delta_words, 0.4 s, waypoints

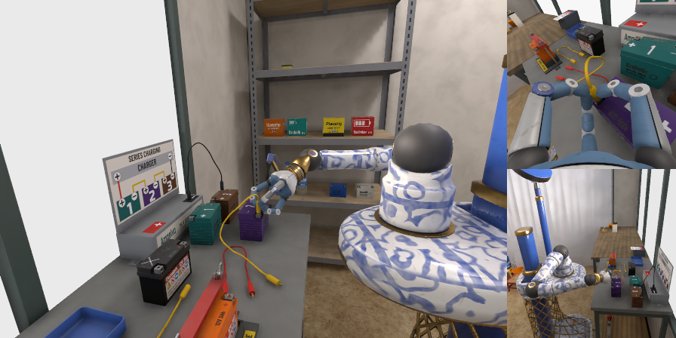R 1 284 667, -70 36 -62, -28 67 69, 6, tips 0 -11 131, 9 10 133, -8 -3 130. Base. Camera 393, -1 26 97, 100 4 0

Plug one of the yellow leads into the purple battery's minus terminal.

R right 1 down 4 tipnear 1 open 6t500517486i476481473m523495479 B500500500
